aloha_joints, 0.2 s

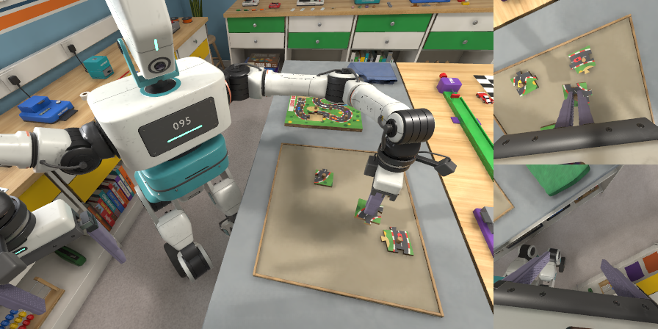R joints -7 126 28 116 130 -89 36, 341 -319 195, 0 0 -100, 0 -100 0, 128. L joints 88 43 -73 78 -95 104 61, 541 293 72, 1 0 -100, 45 -89 0, 10. Torso joints 194. Base. Camera 670 -147 628, -60 37 -71, 59 80 -8
[1.537, 0.758, -1.279, 1.370, -1.654, 1.823, 1.064, 0.08, -0.122, 2.205, 0.480, 2.017, 2.272, -1.553, 0.636, 1.00, 0.194, 0.000, 0.000, 0.000]

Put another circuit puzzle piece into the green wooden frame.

[1.515, 0.929, -1.257, 1.494, -1.620, 1.839, 0.907, 0.00, -0.121, 2.206, 0.480, 2.018, 2.271, -1.553, 0.637, 1.00, 0.194, 0.000, 0.000, 0.000]
